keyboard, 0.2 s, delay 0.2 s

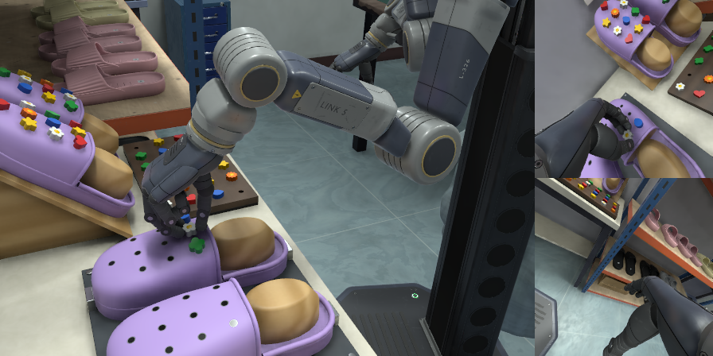R 201 511 1245, 0 100 0, -100 0 -9, 96, tips 15 -12 123, 21 106 124, 4 106 125, -13 107 122, -28 104 102. L -100 421 592, 15 99 6, 99 -15 6, 14, tips 15 -32 125, 24 -61 126, 6 -61 126, -10 -42 58, -21 -41 53. Base. Camera 523, 0 51 86, 100 -1 0

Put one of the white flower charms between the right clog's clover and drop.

L> r1 z9 thumb 0 3 0 index 0 -3 0 middle 0 -3 0
